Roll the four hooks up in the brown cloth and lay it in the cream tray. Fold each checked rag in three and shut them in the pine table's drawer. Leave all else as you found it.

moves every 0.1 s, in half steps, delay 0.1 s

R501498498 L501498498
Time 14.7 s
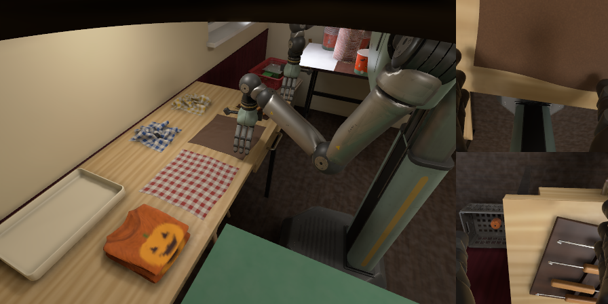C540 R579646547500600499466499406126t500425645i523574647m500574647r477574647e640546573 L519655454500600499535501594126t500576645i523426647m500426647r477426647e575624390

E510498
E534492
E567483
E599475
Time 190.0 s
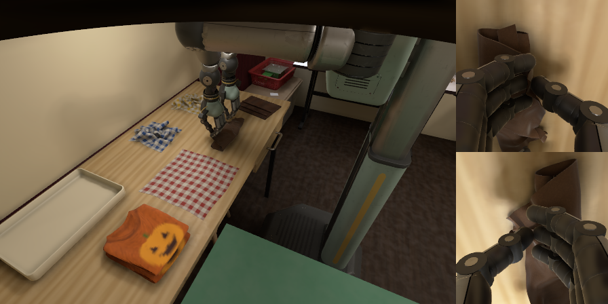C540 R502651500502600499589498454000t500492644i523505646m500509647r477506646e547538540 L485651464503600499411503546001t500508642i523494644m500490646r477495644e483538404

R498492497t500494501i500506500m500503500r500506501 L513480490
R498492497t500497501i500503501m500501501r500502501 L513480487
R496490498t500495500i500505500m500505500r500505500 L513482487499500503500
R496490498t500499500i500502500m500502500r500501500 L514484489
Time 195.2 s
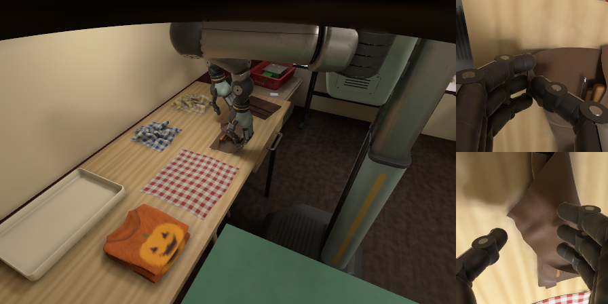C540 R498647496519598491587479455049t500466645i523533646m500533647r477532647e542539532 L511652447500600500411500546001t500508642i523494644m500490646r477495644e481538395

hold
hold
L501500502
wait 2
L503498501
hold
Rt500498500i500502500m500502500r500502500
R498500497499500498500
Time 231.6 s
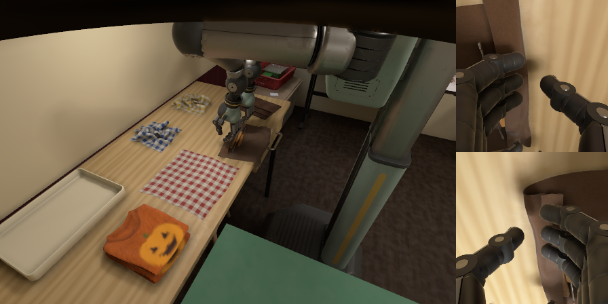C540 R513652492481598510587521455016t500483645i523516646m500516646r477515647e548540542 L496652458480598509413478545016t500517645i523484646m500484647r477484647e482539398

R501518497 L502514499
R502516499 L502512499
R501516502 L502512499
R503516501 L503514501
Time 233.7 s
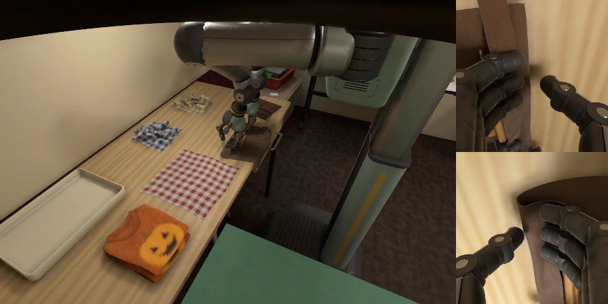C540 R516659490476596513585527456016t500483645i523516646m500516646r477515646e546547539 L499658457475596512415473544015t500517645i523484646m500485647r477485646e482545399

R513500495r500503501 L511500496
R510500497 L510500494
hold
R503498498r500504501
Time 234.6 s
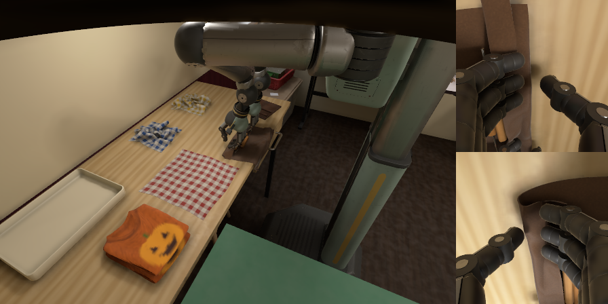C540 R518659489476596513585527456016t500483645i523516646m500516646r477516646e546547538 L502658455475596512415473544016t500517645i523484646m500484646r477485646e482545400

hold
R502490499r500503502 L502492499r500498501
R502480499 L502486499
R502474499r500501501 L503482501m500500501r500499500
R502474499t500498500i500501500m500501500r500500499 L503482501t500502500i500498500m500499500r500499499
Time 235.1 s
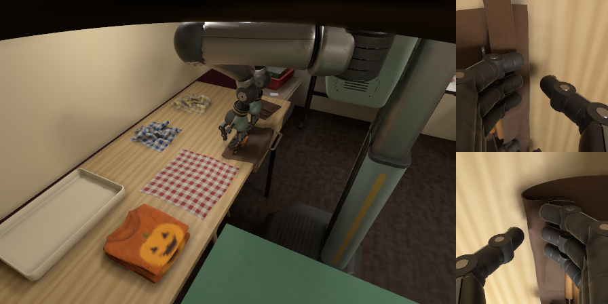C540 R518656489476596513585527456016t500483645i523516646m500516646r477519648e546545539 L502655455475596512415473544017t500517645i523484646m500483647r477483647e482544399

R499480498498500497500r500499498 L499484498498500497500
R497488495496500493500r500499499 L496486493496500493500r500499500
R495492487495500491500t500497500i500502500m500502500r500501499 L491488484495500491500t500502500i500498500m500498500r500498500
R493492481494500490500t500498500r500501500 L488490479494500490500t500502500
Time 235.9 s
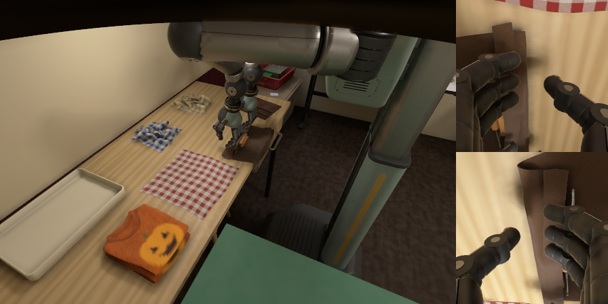C540 R515652483487599506588514454024t500479645i523520646m500520646r477520646e545542537 L497651449487599507412486545024t500521645i523480646m500480647r477480646e481539390

R490496471494500490500t500496500i500504500m500504500r500504500 L482492469494500490500t500504500i500497500m500497500r500496500
R489496474494500490500t500499500i500501500m500502500r500502500 L483494471494500490500t500502500m500498500r500498500
R491496477494500490500t500496500i500504500m500504500r500504500 L488496475494500490500t500504500i500496500m500496500r500496500
R494496482494500490500 L491494480494500490500
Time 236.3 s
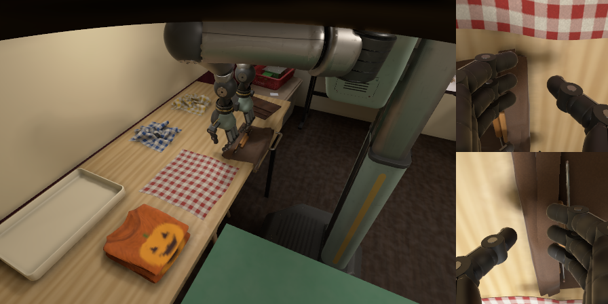C540 R513651476496600502589505454030t500476645i523523646m500523646r477523647e542543532 L494650442495600502411495546030t500525645i523477646m500477647r477477646e481537382

R498498489496500493500 L494496490496500493500
Ri500501500 L499498498
R503498501 L503498501
hold
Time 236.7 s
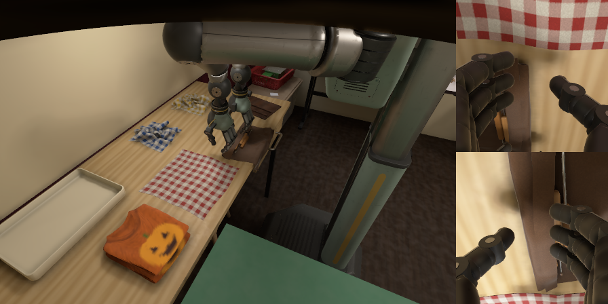C540 R512651474500600500589500454035t500473645i523525647m500525647r477525647e541543531 L492650440500600500411500546035t500527645i523474646m500474647r477474646e481536380

hold
hold
R506504499498500497500
R511508496497500495500
R513512495497500495500t500501500i500499500m500499500r500499500
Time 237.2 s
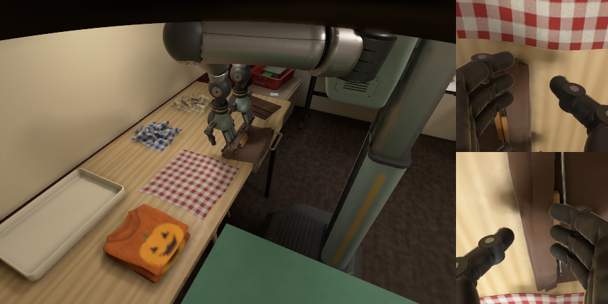C540 R512651474501600499589499454035t500473645i523525647m500525647r477525647e541544531 L492650440500600500411500546035t500527645i523474646m500474647r477474646e481536380

R515514494497500495500
R513514495496500493500t500503500m500498500r500498500
R510512497496500493500t500501500m500499500r500499500
R506510499
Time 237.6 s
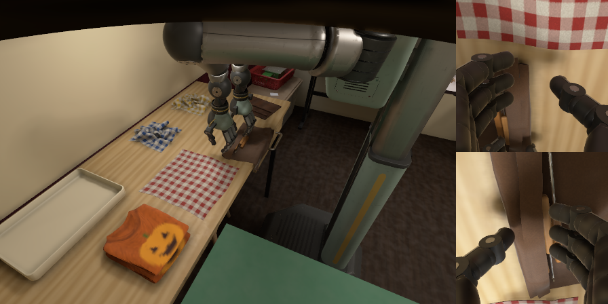C540 R515655473506600496589493454033t500474645i523525646m500524646r477524647e541547531 L493650440500600500411500546035t500527645i523474646m500474647r477474646e481536380

R504510500498500497500
R503508501
R501508502499500498500
R501506502498500497500
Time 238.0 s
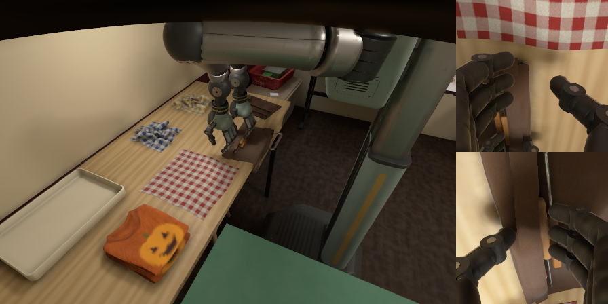C540 R515657472509600495588490454032t500474645i523525646m500524646r477524647e541548530 L492650440500600500411500546035t500527645i523474646m500474647r477474646e481536380

R503506501498500497500t500501500i500499500m500499500r500499500
Rt500503500
R503500498499500498500t500506498i500497499m500497499r500497499
R503498498498500497500t500502500i500498500m500498500r500498500
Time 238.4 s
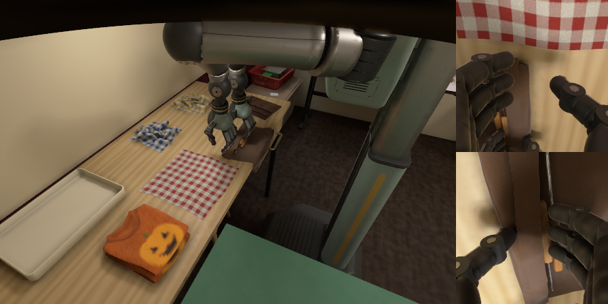C540 R515658473511599494588488454031t500475645i523524646m500523646r477523646e541550530 L492650440500600500411500546035t500527645i523474646m500474647r477474646e481536380

Rt500502500i500499500m500499500r500499500
R503498501499500498500t500504499i500498500m500498500r500498500
Rt500501500i500498500m500498500r500498500
Rt500501500i500499500m500499500r500499500
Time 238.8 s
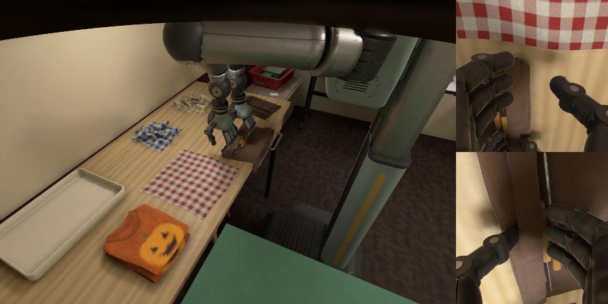C540 R516658472513599493588485455025t500479644i523522646m500521646r477521646e541550530 L492650440500600500411500546035t500527645i523474646m500474647r477474646e481536380

Rt500504499i500498499m500498499r500498499
Rt500499501i500498501m500499501r500499501
Rt500502500i500499500m500499500r500499500
Rt500498501i500501501m500501501r500501501
Ri500499500m500499500r500499500
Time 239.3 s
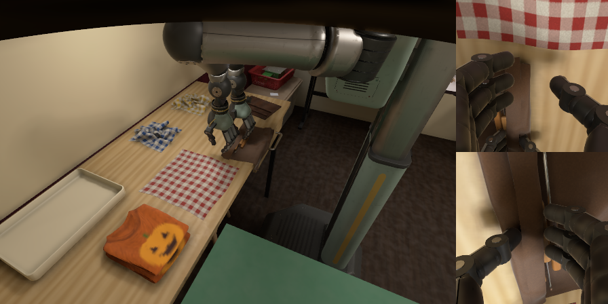C540 R516658472513599493588485455022t500480644i523520646m500520646r477520646e541550530 L492650440500600500411500546035t500527645i523474646m500474647r477474646e481536380

Rm500500501r500500501
Ri500499500m500499500r500499500
R503498501r500500499
R504498502r500500499
hold
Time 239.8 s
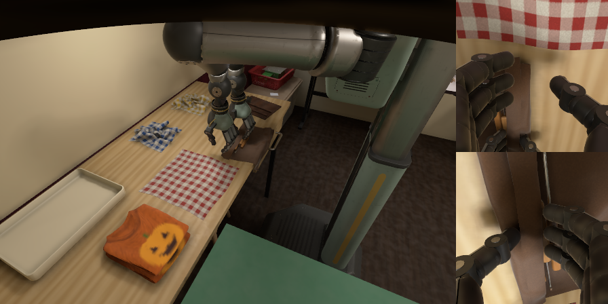C540 R516658472513599493588485455022t500479645i523519646m500519647r477519646e541550530 L492650440500600500411500546035t500527645i523474646m500474647r477474646e481536380

hold
Rm500501500
hold
Rt500501500m500499500
Rt500504499i500498499m500497499r500499500
R504498500t500501500i500499500m500498500r500500501
R504498500499500498500t500501500
Rt500504499i500498500m500498500r500498500
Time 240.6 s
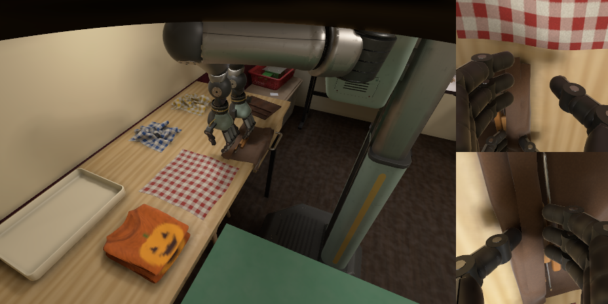C540 R516658472513599493588485455019t500481644i523518646m500518646r477519646e541550530 L492650440500600500411500546035t500527645i523474646m500474647r477474646e481536380

Rt500499500i500501500m500501500r500499500
R503498498503500505500t500500501i500499500m500500501r500498500
R503496498506500510500t500499501m500501500
R506496499507500517500i500500501m500499500
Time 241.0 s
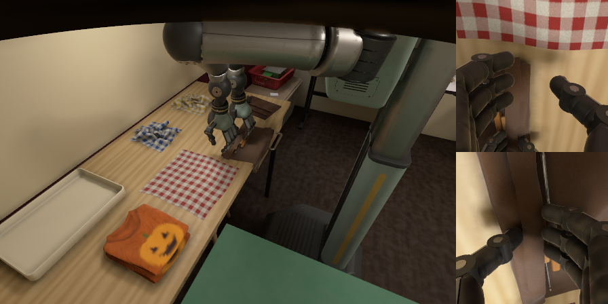C540 R516658472511599494588487455019t500481645i523518646m500518647r477518647e541549530 L492650440500600500411500546035t500527645i523474646m500474647r477474646e481536380

R506494499508500518500i500499500r500499500
R506494499508500518500t500501500i500499500e496488493
R503494498508500518500r500499500
R503496498508500518500i500498500m500499500r500499500
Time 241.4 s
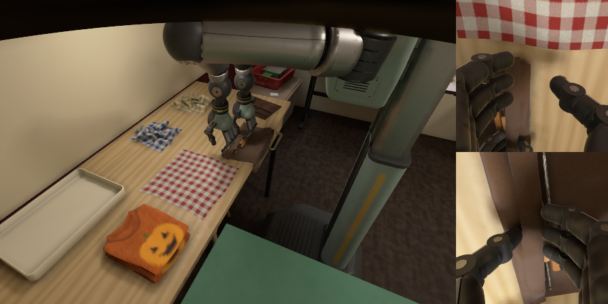C540 R517657472498600500589501454018t500481645i523517647m500517647r477517647e541547529 L493649440500600500411500546035t500527645i523474646m500474647r477474646e481536380

R506496499510500517500t500501500i500499500
R504496500508500514500
hold
R503498501
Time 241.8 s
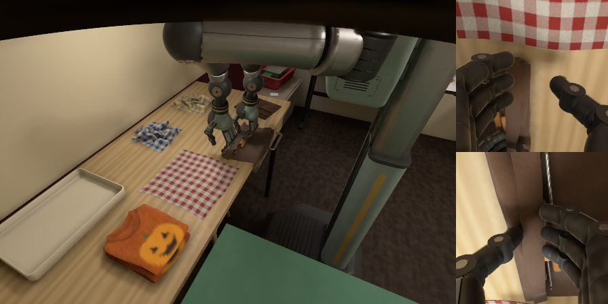C540 R517657472488599506588514455017t500482645i523516647m500516647r477516647e540547527 L493650440500600500411500546035t500527645i523474646m500474647r477474646e481536380

hold
hold
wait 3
R502500503498500497500t500499500i500501500m500501500r500501500
R500500504496500493500t500498500
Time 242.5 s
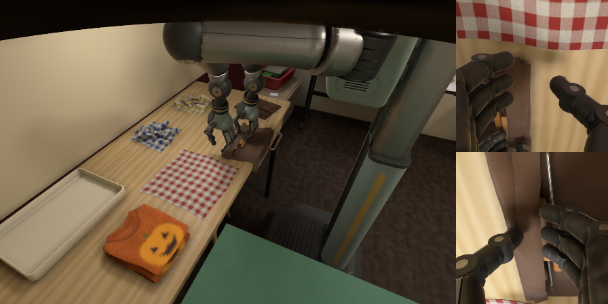C540 R517657472489599506588513455016t500482645i523516647m500516647r477516647e540547528 L492650440500600500411500546035t500527645i523474646m500474647r477474646e481536380

R499498505495500491500t500496500i500504500m500504500r500504500
R498498508495500491500t500499500i500501500m500501500r500501500
R500500507495500491500t500496500i500504500m500504500r500504500
R500500507495500491500t500499500i500501500m500501500r500501500
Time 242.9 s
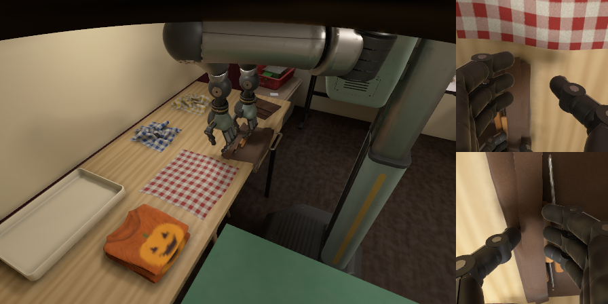C540 R516657473494600503589506454021t500480645i523519647m500518647r477519647e541547530 L492650440500600500411500546035t500527645i523474646m500474647r477474646e481536380

R500500507495500491500t500495500i500504500m500505500r500504500
R499500505497500490500t500495500i500505500m500505500r500505500
R499502505495500487500
R499504503491500484500t500499500i500501500m500501500r500501500
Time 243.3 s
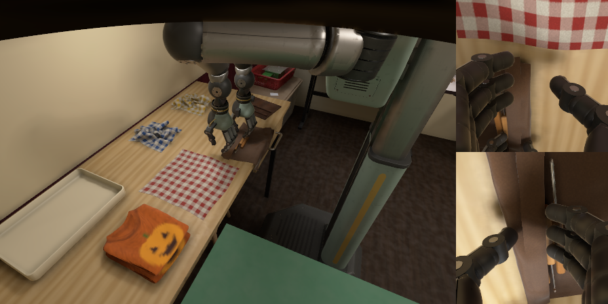C540 R516657474502600499589498454030t500476645i523523647m500523647r477523647e542547531 L493650440500600500411500546035t500527645i523474646m500474647r477474646e481536380

R499504503491500484500t500498500i500502500m500502500r500502500
R499504503492500482500i500501500m500501500r500501500
R500506500492500482500
R500506500491500484500t500501500i500499500m500499500r500499500
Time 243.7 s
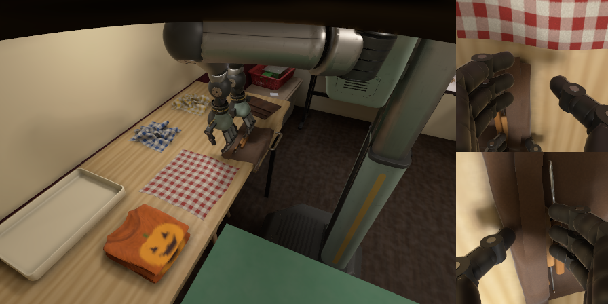C540 R515658475515599492588483455033t500474645i523525647m500525647r477525647e542549531 L493650440500600500411500546035t500527645i523474646m500474647r477474646e481536380

R503502501493500488500
R504500500496500493500t500502500i500498500m500498500r500498500
R506498499497500495500t500503500
R506498499t500506498i500497499m500497499r500497499
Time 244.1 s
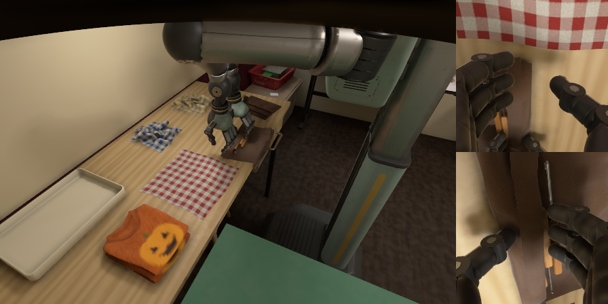C540 R516659474523596488586473456031t500475645i523523647m500523647r477523647e541551530 L492650440500600500411500546035t500527645i523474646m500474647r477474646e481536380

R503500498498500497500t500503500i500497500m500497500r500497500
R503500498497500495500t500503500i500498500m500498500r500498500
R506498499499500494500t500505499i500497500m500497500r500497500
R506498499499500494500t500502500i500498500m500498500
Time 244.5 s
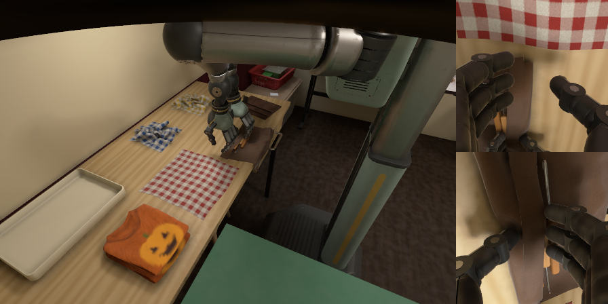C540 R516659474526595486585470456025t500478645i523521646m500521647r477521647e541552530 L492650440500600500411500546035t500527645i523474646m500474647r477474646e481536380

Rt500502500
Rt500505498i500497499m500497499r500497499
Rt500500501i500499500m500499500r500499500
hold
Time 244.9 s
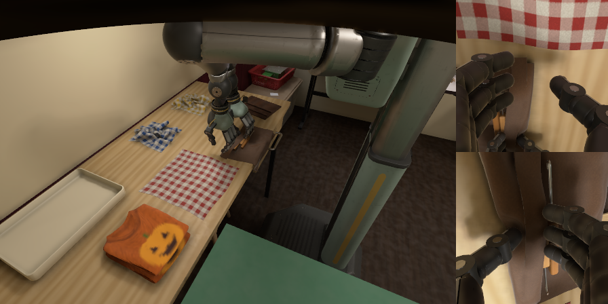C540 R517659474529595486584468457019t500482644i523518646m500519646r477518646e541552529 L492650440500600500411500546035t500527645i523474646m500474647r477474646e481536380

hold
hold
Rt500499500
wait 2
R503498501501500506500
R504498500504500511500t500501500i500499500m500499500r500499500
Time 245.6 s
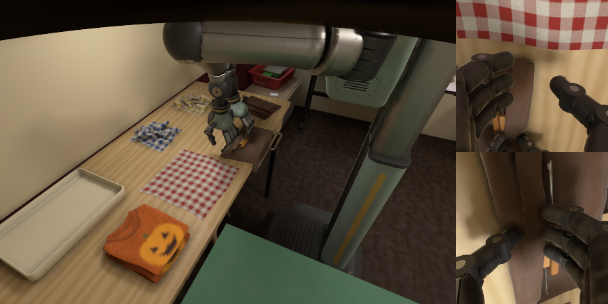C540 R517659474528595486584469456021t500480645i523519646m500519646r477518646e541552529 L492650440500600500411500546035t500527645i523474646m500474647r477474646e481536380

R504496500507500512500
R504496500506500510500t500502500
R504498500502500508500t500503499
Rt500507497i500497499m500497499r500497499
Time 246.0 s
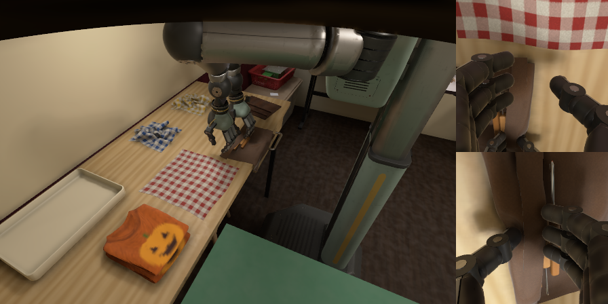C540 R517659474520597490587478455019t500481645i523518646m500518646r477518646e542551531 L493650440500600500411500546035t500527645i523474646m500474647r477474646e481536380

R504498500t500511496i500495499m500495499r500495499
hold
R503498498i500496499m500496499r500496499
R503498498t500505498i500497499m500497499r500497499
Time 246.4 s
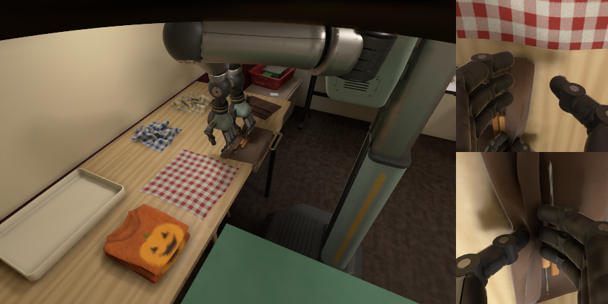C540 R517659474519598490587478455006t500490642i523514645m500514645r477514645e542551531 L492650440500600500411500546035t500527645i523474646m500474647r477474646e481536380

Rt500503500m500497500
Rt500501500i500499500m500498500
Rt500498502m500500501r500500501
Ri500500501
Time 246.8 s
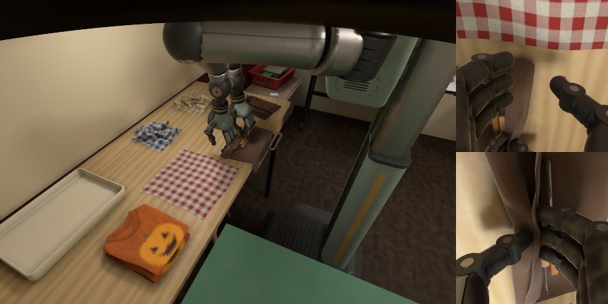C540 R518658473519598490587478455002t500492642i523512645m500512646r477512645e542551531 L493650440500600500411500546035t500527645i523474646m500474647r477474646e481536380

Rt500497502i500501501r500501501
hold
Rt500497501
hold
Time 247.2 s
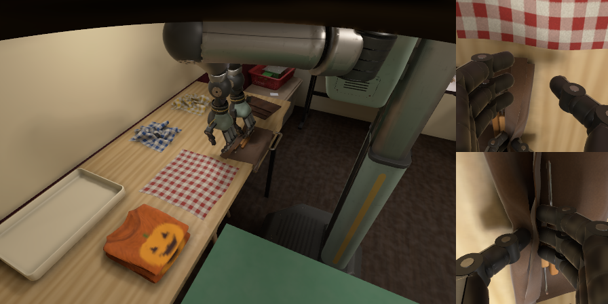C540 R518658473519598490587478455005t500490643i523512646m500512646r477512646e542551531 L493650440500600500411500546035t500527645i523474646m500474647r477474646e481536380

Rm500501500
Rt500498501
Rr500501501
Ri500501501
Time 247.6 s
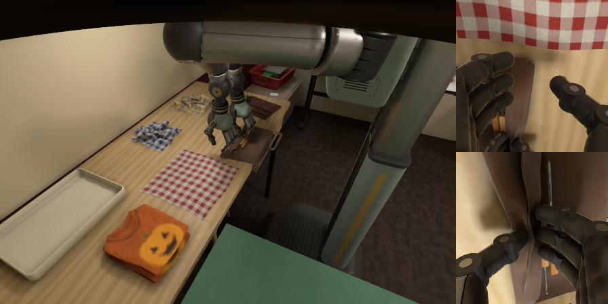C540 R518658473519598490587478455007t500488644i523512646m500513646r477512646e542551531 L493650440500600500411500546035t500527645i523474646m500474647r477474646e481536380

hold
Rt500499501
hold
hold
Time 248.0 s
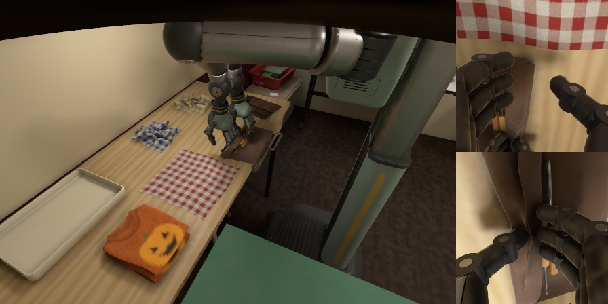C540 R518658473519598490587478455008t500487644i523514647m500513646r477513647e542551531 L493650440500600500411500546035t500527645i523474646m500474647r477474646e481536380

Rm500500501
R504500500501500502500
R504498500504500507500t500498500m500501501
R503496501507500512500t500497500i500501500r500501500
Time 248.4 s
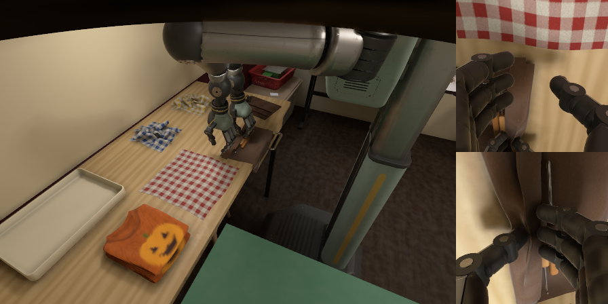C540 R518658473517598491587481455008t500487645i523514647m500513646r477513647e542550532 L492650440500600500411500546035t500527645i523474646m500474647r477474646e481536380

R503496501509500516500t500495500i500503500m500504500r500503500
R504494500507500517500t500497500i500501500m500502500r500502500
R503494498506500515500t500496500i500503500m500504500r500504500e500488500
R503494501506500515500t500498500i500501500m500501500r500502500
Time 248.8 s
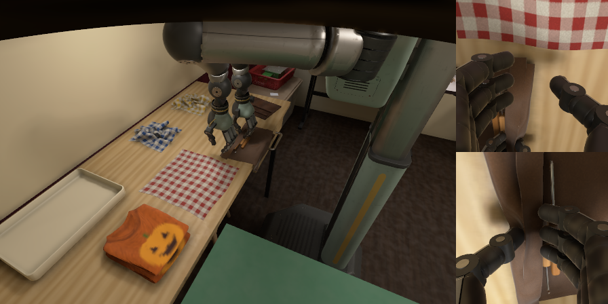C540 R518657473506600497589493454015t500483645i523515647m500515647r477515647e542548532 L493649440500600500411500546035t500527645i523474646m500474647r477474646e481536380

R503494501509500516500t500497500i500503500m500503500r500503500
R503496501508500514500
R502496499
R502498499502500503500
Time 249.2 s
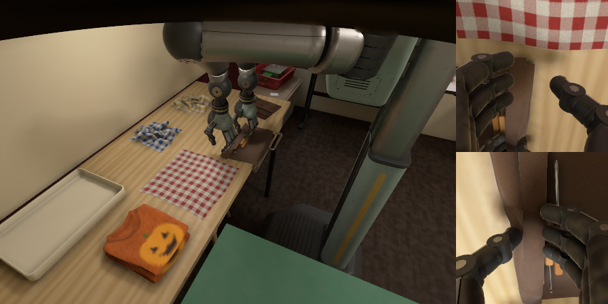C540 R518657474497600502589503454019t500481645i523518647m500518647r477518647e542547531 L493650440500600500411500546035t500527645i523474646m500474647r477474646e481536380

hold
hold
R504498500
R506496499
R508496498
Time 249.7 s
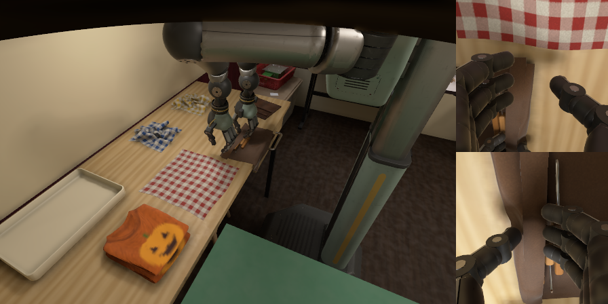C540 R518657473496600502589504454020t500480645i523518647m500518647r477518647e541547531 L492650440500600500411500546035t500527645i523474646m500474647r477474646e481536380

R508496498
R508496498
R508496498
R510494497
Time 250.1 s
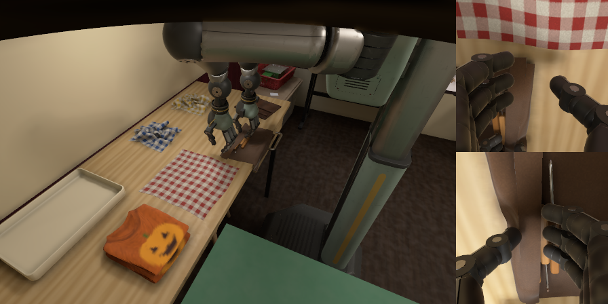C540 R519656473496600502589504454020t500480645i523518647m500518647r477518647e541547531 L492650440500600500411500546035t500527645i523474646m500474647r477474646e481536380

R510494497
R510496497
R510498497
R510498497
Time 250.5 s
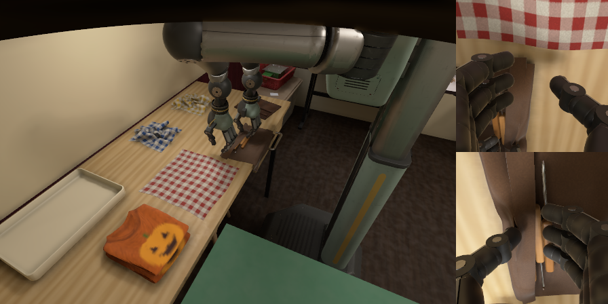C540 R520655472496600502589504454020t500480645i523518647m500518647r477518647e541547531 L492650440500600500411500546035t500527645i523474646m500474647r477474646e481536380

R511498496
R511498496
R510498497
hold
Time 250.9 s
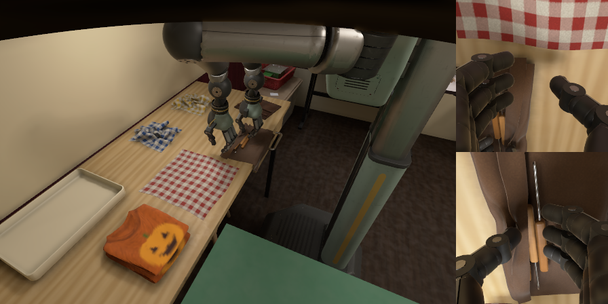C540 R522655471496600502589504454020t500480645i523518647m500518647r477518647e541547530 L492650440500600500411500546035t500527645i523474646m500474647r477474646e481536380

R502498499
hold
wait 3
R504500500
R506502499
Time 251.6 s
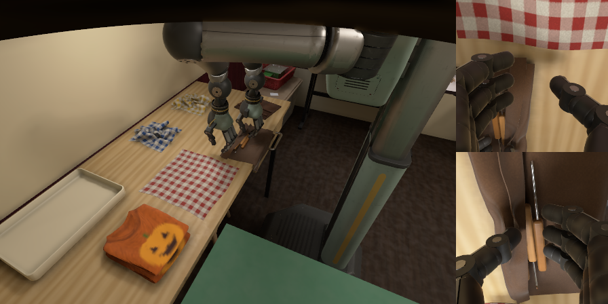C540 R523655471496600502589504454020t500480645i523518647m500518647r477518647e541547530 L493650440500600500411500546035t500527645i523474646m500474647r477474646e481536380

R508502498
R508502498
R508502498
R510504497
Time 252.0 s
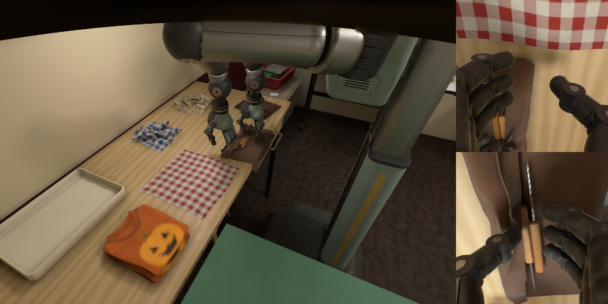C540 R524656470496600502589504454020t500480645i523518647m500518647r477518647e541547530 L492650440500600500411500546035t500527645i523474646m500474647r477474646e481536380

R510504497
R510502497
R511500496
R511500496
